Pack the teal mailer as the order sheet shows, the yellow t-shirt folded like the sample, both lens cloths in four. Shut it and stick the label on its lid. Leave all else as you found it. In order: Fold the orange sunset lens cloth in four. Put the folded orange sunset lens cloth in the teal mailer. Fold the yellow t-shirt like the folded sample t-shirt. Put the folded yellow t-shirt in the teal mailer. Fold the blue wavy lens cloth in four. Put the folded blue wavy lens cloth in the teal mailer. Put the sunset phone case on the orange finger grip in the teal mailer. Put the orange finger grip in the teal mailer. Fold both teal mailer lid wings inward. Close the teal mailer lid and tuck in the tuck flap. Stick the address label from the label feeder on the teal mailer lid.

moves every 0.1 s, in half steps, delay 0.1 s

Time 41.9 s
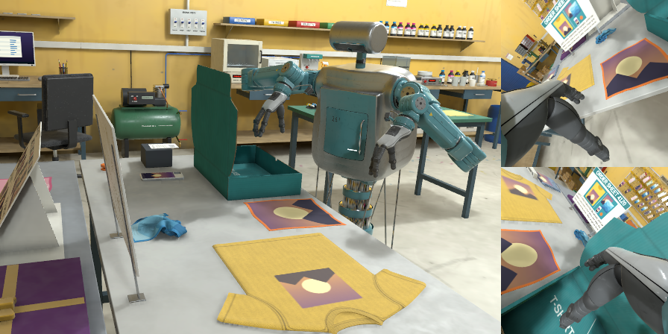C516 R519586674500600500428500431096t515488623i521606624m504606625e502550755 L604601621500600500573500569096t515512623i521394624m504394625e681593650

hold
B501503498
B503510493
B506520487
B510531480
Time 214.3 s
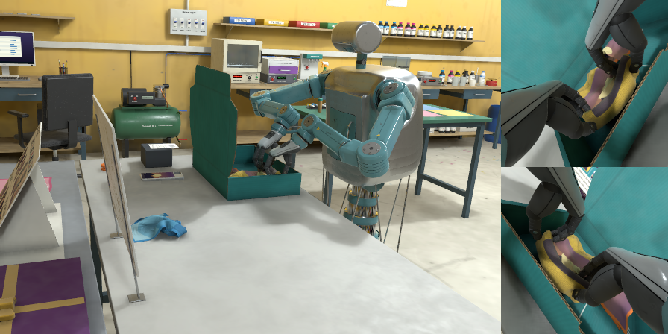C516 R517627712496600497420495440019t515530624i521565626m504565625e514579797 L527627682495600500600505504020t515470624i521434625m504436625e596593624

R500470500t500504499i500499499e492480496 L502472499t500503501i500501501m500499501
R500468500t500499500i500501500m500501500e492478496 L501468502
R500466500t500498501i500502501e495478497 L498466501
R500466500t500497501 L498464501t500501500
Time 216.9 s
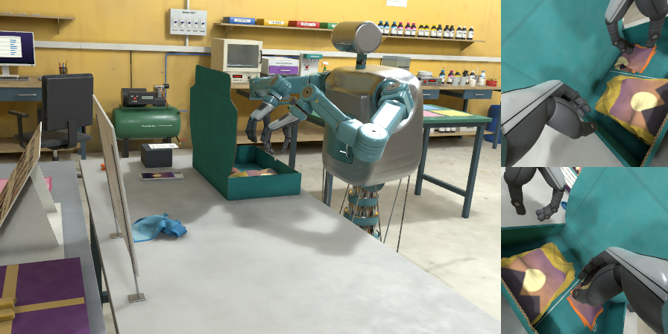C516 R509603717500600500420500440021t515529624i521565625m504565626e511563803 L524603673500600500600500504021t515471625i521435626m504435626e591580619

R469548466500496500500 L452550515500504500500
R469550466500496500500 L452550515500504500500
R471552469 L455550512
R476548475498498501500 L462548511498502501500
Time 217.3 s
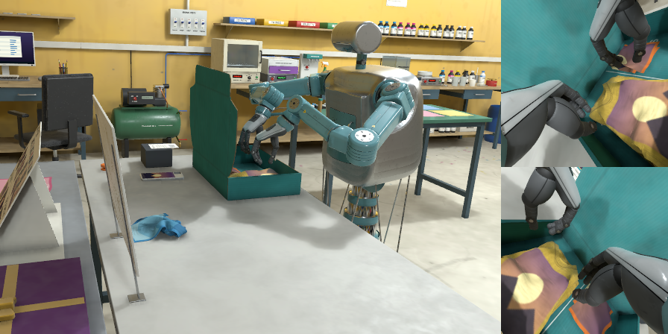C516 R503613710500600501422501437021t515529624i521565625m504565626e511569799 L514614677501600500600499501021t515471625i521435626m504435626e587585624

R483546480498498501500 L471544509
R487540488e504514492 L480540507501502502500
R491536492 L488536502
R493534495 L493534501
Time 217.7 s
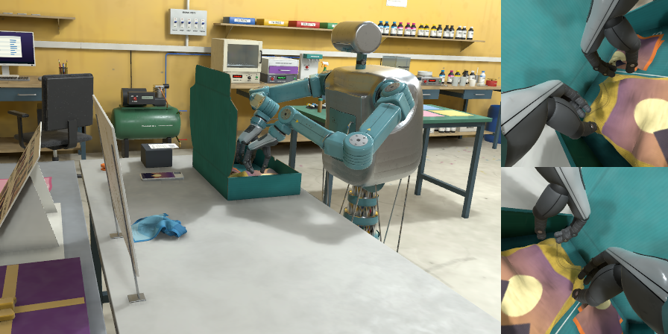C516 R499623706500600501423500437021t515529624i521565625m504565626e512573796 L508623678500600500600500499021t515471625i521435626m504435626e585589628

R496534498 L494534502
R496532498 L494534502e503506503
R496532498 L496532501
R497530500 L496528498
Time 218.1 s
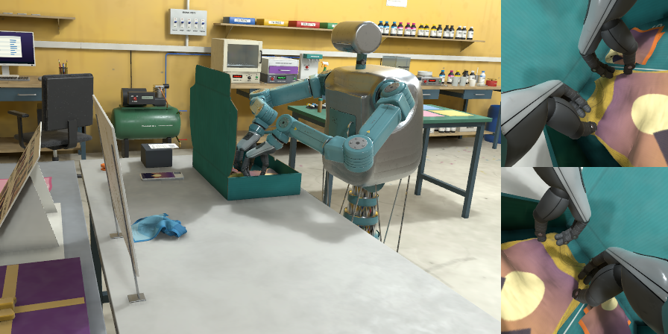C516 R498629706500600500423500436021t515529624i521565625m504565626e513576795 L507629679500600501600500499021t515471625i521435626m504435626e585591629

R497526500 L497526500
R499520498 L498522501
R499516498 L497518500
R499510498 L497510500
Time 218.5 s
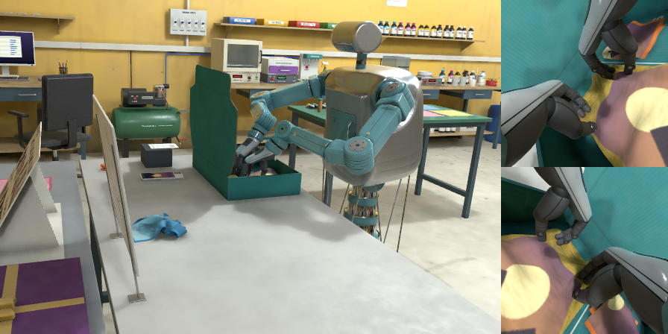C516 R497635706500600500423500437021t515529624i521565625m504565626e514579795 L507635679500600500600500499021t515471625i521435626m504435626e586593630

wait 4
Rm500500499 Lt500500499m500500499
hold
Li500501500
hold
Ri500499501m500500501 Lt500499500
L500502500m500500501
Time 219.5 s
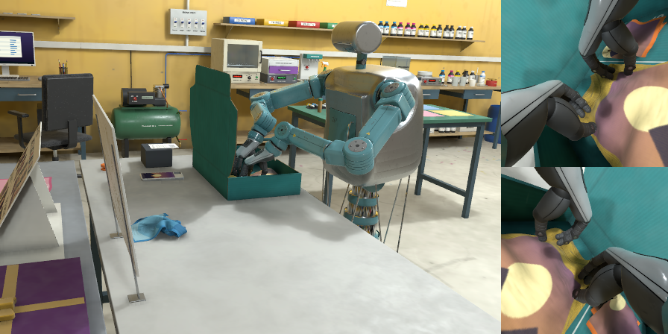C516 R497635706500600500423500437021t515529624i521565625m504564625e514580795 L506636679500600500600500499021t515472624i521436626m504436625e586593630

R497502500 L497502500t500499501
R496500498 L496500498
R493500498 L492500496i499500499
R490500495m500501500 L489500496
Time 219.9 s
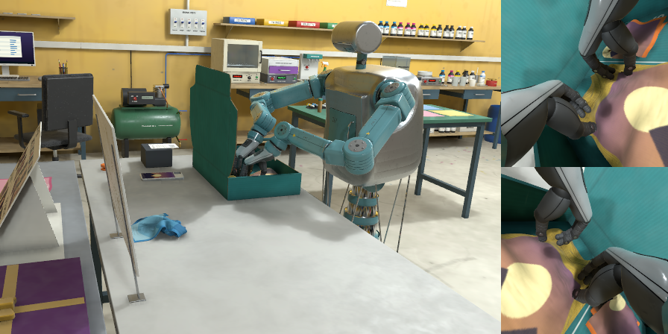C516 R497635705500600500423500436020t515529624i521564626m504564625e514580795 L506635679500600501600500499020t515471625i521436625m504436625e586593630

R489500493i500501499 L486500493t501499500i500499500
R489500493 L485500492
R489500493 L484502490
R488502492 L484502490
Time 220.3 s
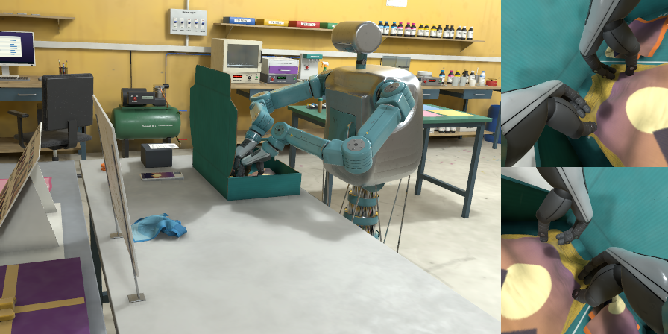C516 R495635704500600500423500437021t515529624i521564625m504565625e514580793 L503635677500600500600500499021t516471625i521436625m504436625e585593631

R488502492 L484500490
R488500492 L484500490t500499499
R489500491t500501500 L484502490
R489502491 L485502489t499499499
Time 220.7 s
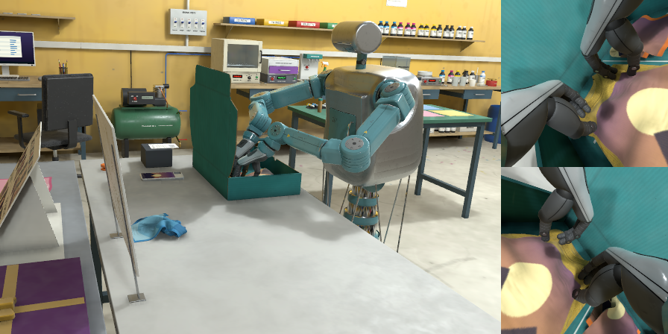C516 R492635703500600500423500437021t515529624i521564625m504565625e514579792 L500635675500600500600500499020t516471624i521436625m504436625e583592632

R491502492 L487500490
R492500494 L488500492t499500500
R493500495 L489500493
R495502497 L490502495
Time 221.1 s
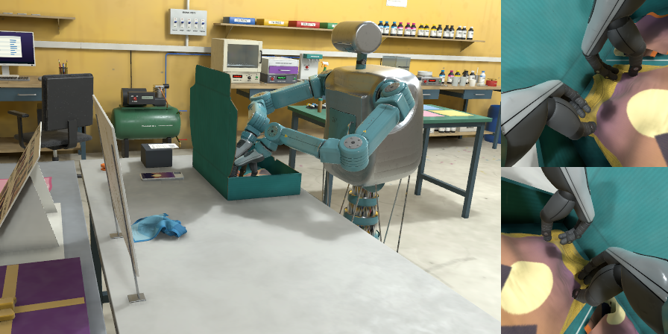C516 R490635701500600500423500437020t515529624i521564625m504565625e514579790 L497635674500600501600500499020t515471624i521436625m504436625e582591632

R497502497 L495502497
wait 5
R500502500
Lt500500501
hold
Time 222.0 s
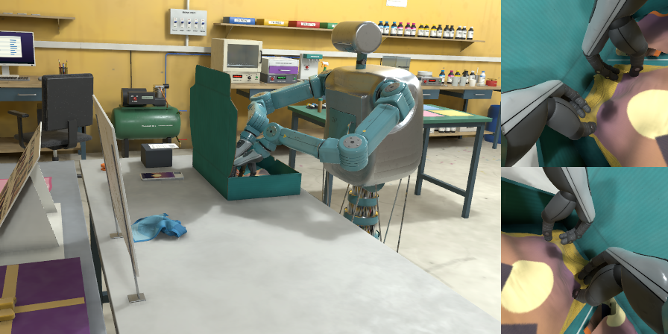C516 R490635701500600500423500437020t515529624i521564625m504565625e514579790 L496636673500600500600500499021t515471624i521436625m504436625e582591633

hold
Ri500501501 Lt500499500
R499502498t500499500 Li500499501
Re497492500
hold
R500494500 L499494498
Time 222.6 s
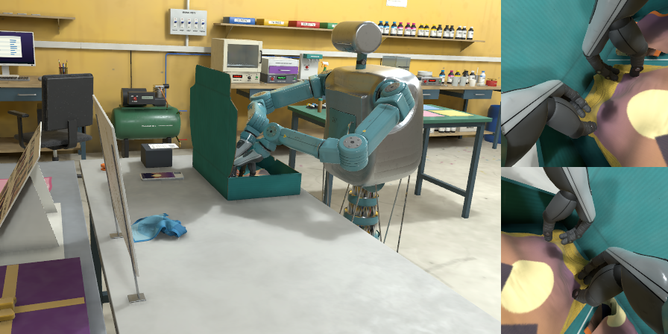C516 R490635701500600500423500437021t515528624i521565626m504565625e514579789 L496636673500600500600500499021t515471625i521435626m504436625e582591633

R500484500 L499484498t500500499
R500474500 L500474500
R500466500 L500468500
R500464500t500501500 L498464501i500500499
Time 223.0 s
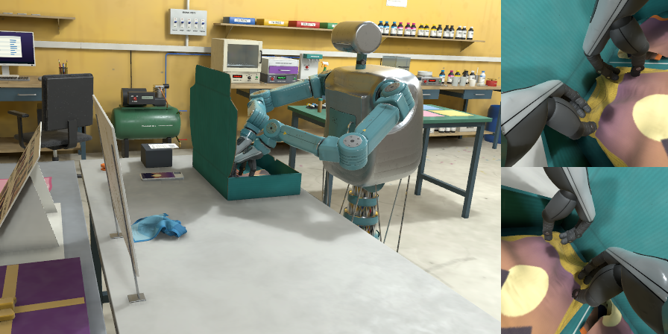C516 R490632701500600500423500437022t515528624i521565626m504565625e513577790 L496632673500600500600500499021t515471624i521435626m504436626e581590632

R500462500 L500462500
R503460503 L506460500
R504458507 L510458497
R507456518 L520456493500498500500
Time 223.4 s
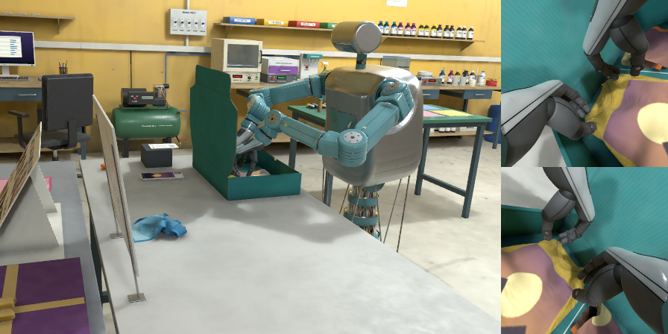C516 R490625701500600500423500436021t515529624i521565626m504565625e512574790 L497625673500600500600500499021t515471624i521435625m504436626e580587631

R511452525500502500500 L529452488e512476477
R513448531 L538448486499498498500e516474473
R514448532502504499500 L542448485499496498500e519476473
R515450537502504499500 L544452487e522478473
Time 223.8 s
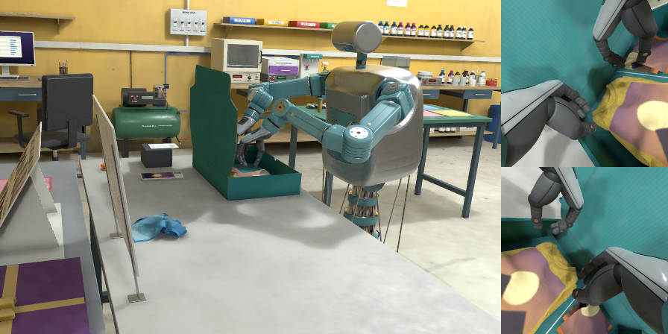C516 R493613707499600500422499437021t515529624i521565626m504565625e511569795 L503613670500600500600500501021t515471624i521435625m504436626e583583626

R515450537500504500500 L544452484500496500500
R514456535 L541456483
R513462531500502500500 L538462486502498499500
R511470525502502499500e498478520 L529470488502498499500
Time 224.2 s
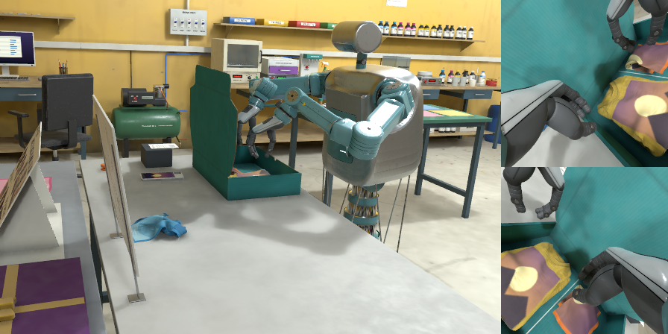C516 R496603714499600500421499439021t515529624i521565626m504565625e511564802 L512604667499600500600501503021t515471624i521435625m504436626e588578621

R508478519502502499500 L522478492
R505488509 L512486495
hold
R500500500
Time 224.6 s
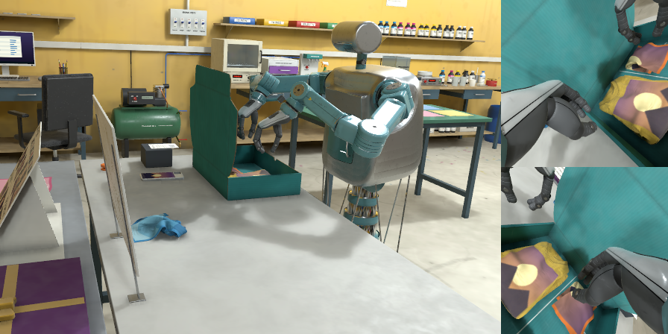C516 R498599717500600500420500440021t515529624i521565626m504565625e511561805 L516599665500600501600500504021t515471624i521435625m504436626e590576618

hold
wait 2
B502505501
B504512503
L500502497 B506520505
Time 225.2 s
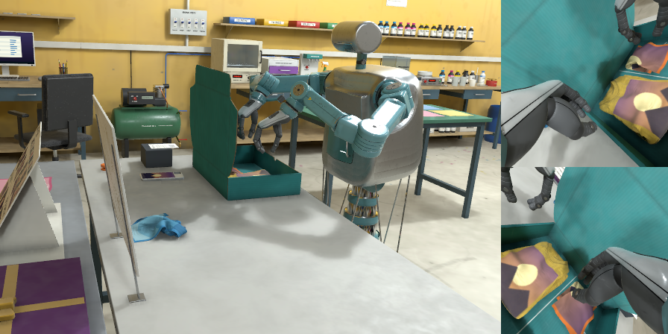C516 R498599717500600500420500440021t515529624i521565626m504565625e511561804 L516599665500600500600500504021t515471624i521435625m504436626e590576617

B508527507
B510533508
B512538509
B514544511
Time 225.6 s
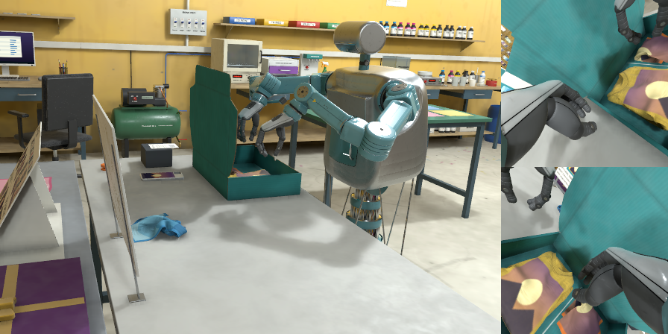C516 R499599703500600500421500439021t515529624i521565626m504565625e510561790 L518599651500600500600500506021t515471624i521435625m504436626e593576605

B515549512
B516554513
B517558514
B519561515
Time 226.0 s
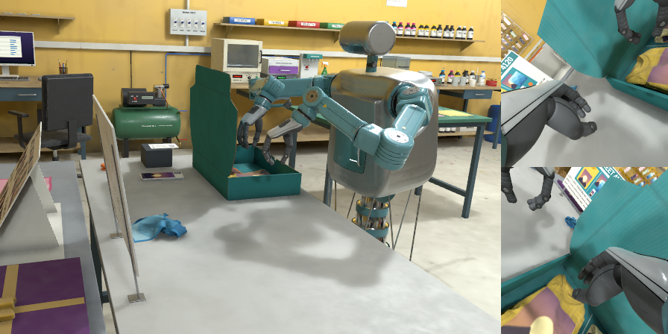C516 R502599676500600500423500436021t515529624i521565626m504565625e510561764 L523599625500600500600500510021t515471624i521435625m504436626e600576582

B520564516
B520566516
B520567516
B520568517
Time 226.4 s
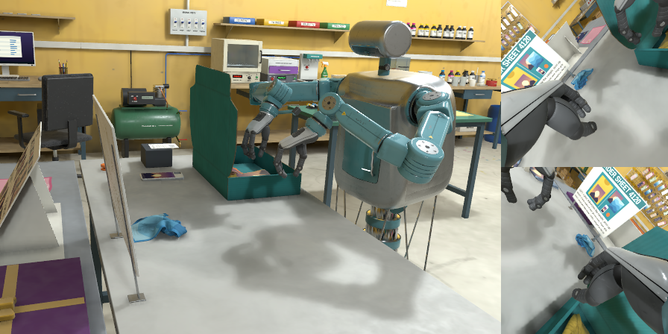C516 R507599641500600500427500432021t515529624i521565626m504565625e511561729 L531600591500600500599500514021t515471624i521435625m504436626e609576552

B520568517
B520568516
B520567516
B520564516
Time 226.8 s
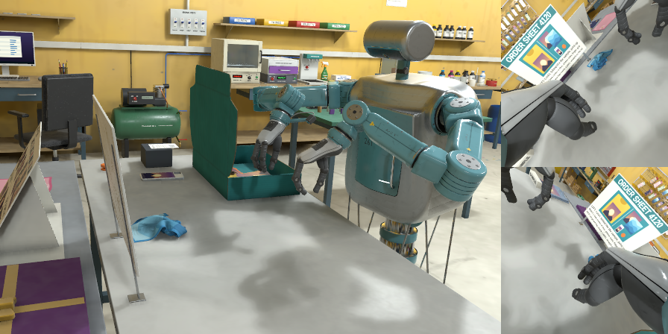C516 R515599604500600500430500428021t515529624i521565626m504565625e514561693 L541600556500600501598500519021t515471624i521435625m504436626e621576520

B519561515
B518558514
B516555513
B515550512
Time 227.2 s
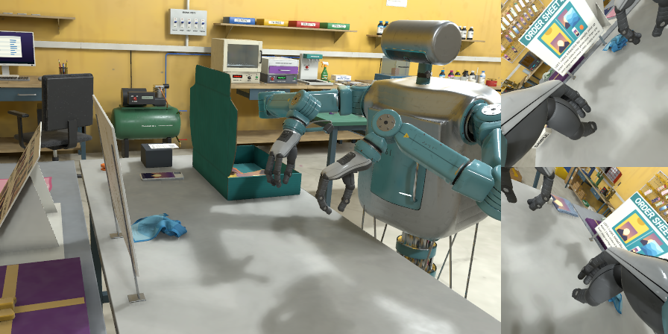C516 R523599571500600500433500425021t515529624i521565626m504565625e518561659 L551600523500600501597500524021t515471624i521435625m504436626e633576492

B514544511
B512539510
B510533508
B508527507
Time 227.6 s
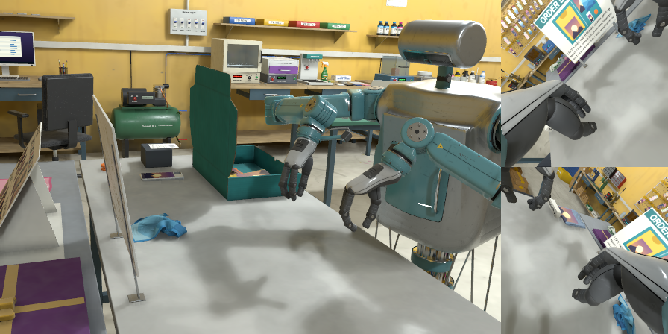C516 R530599546500600500436500423021t515529624i521565626m504565625e523561634 L560600500500600501596500527021t515471624i521435625m504436626e643576472

B506520505
B504514503
B502507502
hold
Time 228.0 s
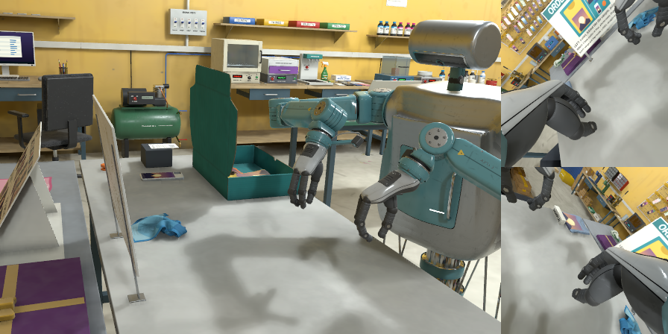C516 R534599535500600501437500422021t515529624i521565626m504565625e525561623 L565600490500600501596500529021t515471624i521435625m504436626e648576462

hold
hold
hold
R498500501
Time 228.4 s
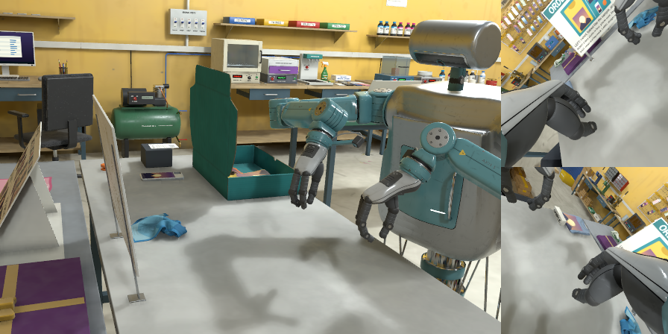C516 R534599535500600500437500422021t515529624i521565626m504565625e525561622 L565599489500600500596500529021t515471624i521435625m504436626e649576462

R482502513500506500500t500494500i500505500m500505500
R463504524500510500500t500492500i500507500m500508500
R445506534500516500500
R434508543500518500500
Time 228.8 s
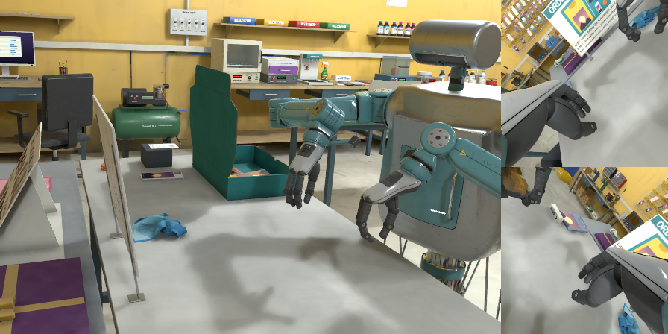C516 R531600537500600500435500424029t515525624i521569626m504569625e525561625 L565599489500600501596500529021t515471624i521435625m504436626e649576462

R422508550500522500500m500501500
R413510555500524500500
R410510558500526500500e503496553
R409512559500526500500e504494551
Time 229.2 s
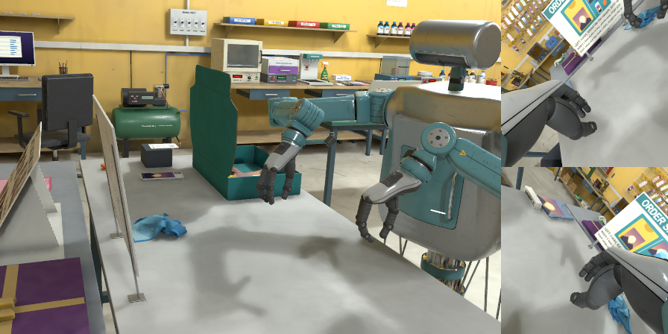C516 R515601547500600500424500435036t515522624i521572626m504573625e525562636 L565599489500600501596500529021t515471624i521435625m504436626e649576462

R409510556500524500500
R412512554500524500500
R421512549498524501500
R428514542500522503500
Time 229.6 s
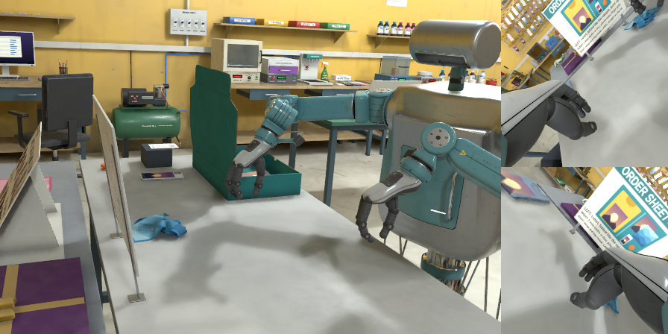C516 R497604560501600500413501450036t515521624i521572626m504573625e526562645 L565599489500600500596500529021t515471624i521435625m504436626e649576462

R435514534501518502500
R439516531500518500500
R439520531500518500500
R439522531500518500500
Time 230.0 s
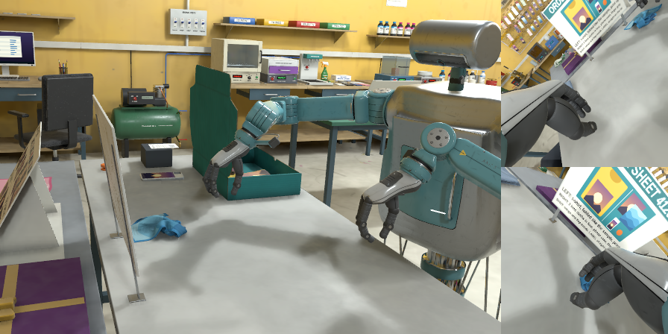C516 R484606567500600500408500461036t515521624i521572626m504573625e527563647 L565599489500600500596500529021t515471624i521435625m504436626e649576462

R441524529501516502500e499500496
R444526527501516502500
R445526525498516501500
R447526524498516501500
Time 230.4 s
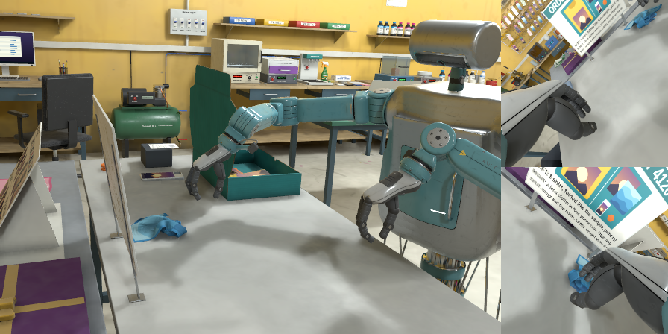C516 R472611574501600500404501473036t515521624i521572626m504573625e527563646 L565600489500600500596500529021t515471624i521435625m504436626e649576462

R451524523501516502500
R456524522501514502500
R462522517500512500500
R466518516500510500500
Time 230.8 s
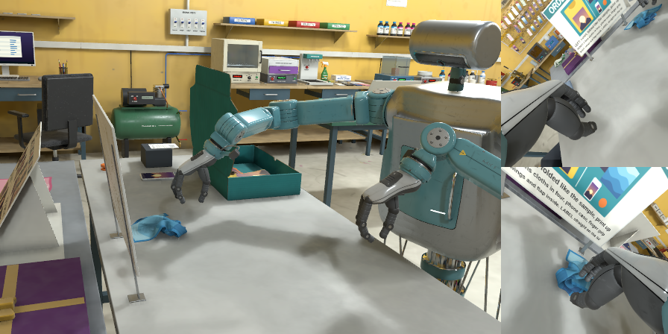C516 R460617579500600500401500486036t515521624i521572626m504573625e526566643 L565599489500600500596500529021t515471624i521435625m504436626e649576462

R473514512500508500500
R481510508
R490506503
hold
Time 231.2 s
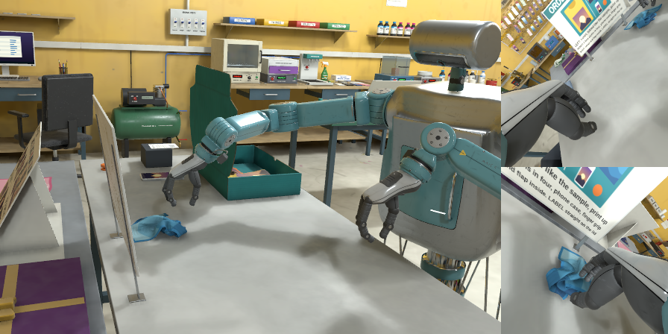C516 R454620582501600500400501492036t515521624i521572626m504573625e526567640 L565599489500600500596500529021t515471624i521435625m504436626e649576462

R500500500
hold
R500500500500502500500
hold
R500500500
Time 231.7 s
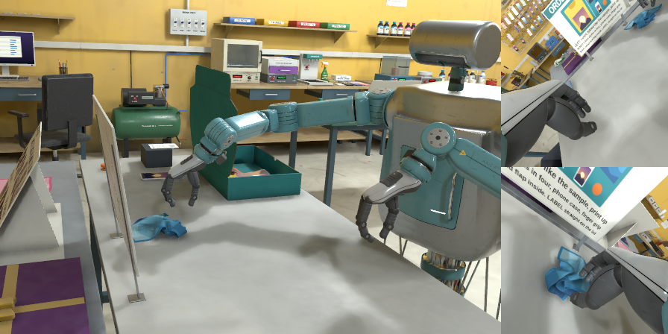C516 R453621582500600500400500492036t515521624i521572626m504573625e526567640 L565599489500600500596500529021t515471624i521435625m504436626e649576462

R496502498
R486510493
R478518487
R474524482
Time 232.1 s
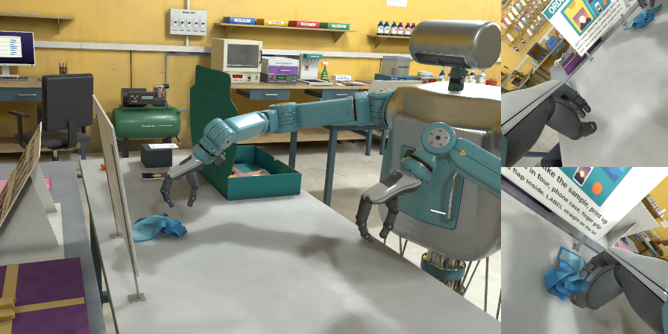C516 R452621582501600500400501492036t515521624i521572626m504573625e526567638 L565599489500600500596500529021t515471624i521435625m504436626e649576462

R474526482
R479528484
R485526492
R492524496
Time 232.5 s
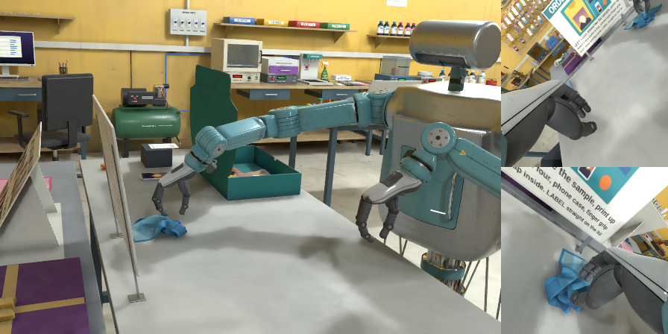C516 R447627578501600500400501492036t515521624i521572626m504573625e526570628 L565599489500600500596500529021t515471624i521435625m504436626e649576462

R497522500
R499524498
R499526498
R498524501
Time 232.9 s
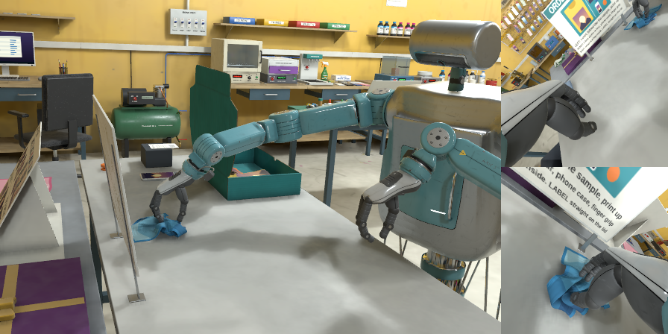C516 R446632578501600500400501492036t515521624i521572626m504573625e527572625 L565599489500600500596500529021t515471624i521435625m504436626e649576462

R500522500
R500520500
R499516498
R500512500
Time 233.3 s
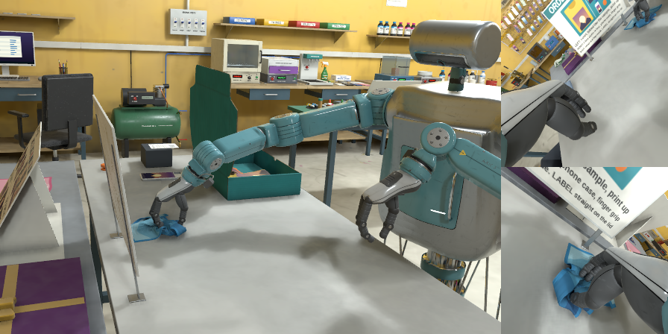C516 R446636578501600500400501492036t515521624i521572626m504573625e527574623 L565599489500600500596500529021t515471624i521435625m504436626e649576462

R500510500i500501499
hold
hold
hold
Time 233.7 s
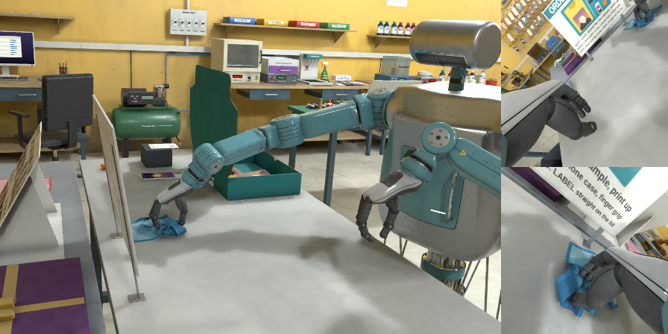C516 R446638578500600500400500492036t515522624i521572625m504573625e528575622 L565599489500600500596500529021t515471624i521435625m504436626e649576462

Rt500499500
R503504500i500501501
R508504501500498500500
R514504501i500501501
R523504502500496500500e496496532
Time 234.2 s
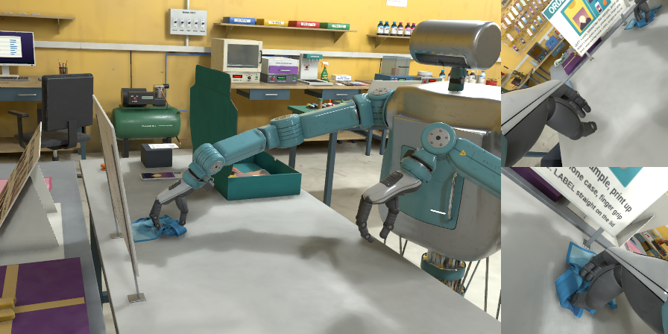C516 R446638578500600500400500492037t515521624i521573625m504573625e528575624 L565600489500600501596500529021t515471624i521435625m504436626e649576462

R528504502
R534504503502496499500
R535504501502494499500
R538504502502494499500i500499499
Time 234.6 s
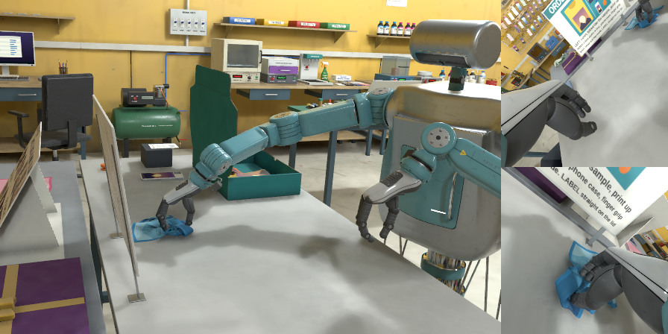C516 R451638578499600500401499489037t515521624i521574626m504573625e527574631 L565599489500600501596500529021t515471624i521435625m504436626e649576462

R538504502499494498500i500498499
R538504499499494498500
R538502499502494499500
R539504496502492499500
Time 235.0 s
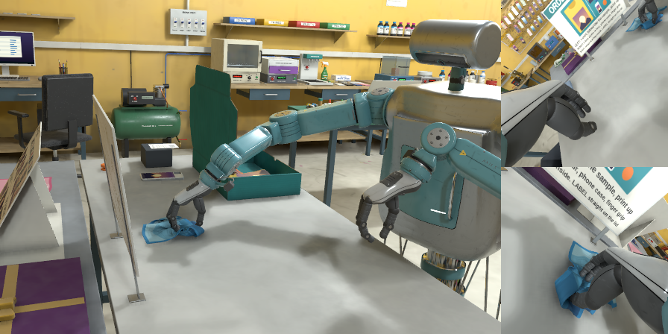C516 R459638578499600499401499485037t515521624i521573625m504573625e528574638 L565599489500600501596500529021t515471624i521435625m504436626e649576462

R540504492502492499500
R543502489499492498500
R545502485499490498500
R548502483502488499500i500499501
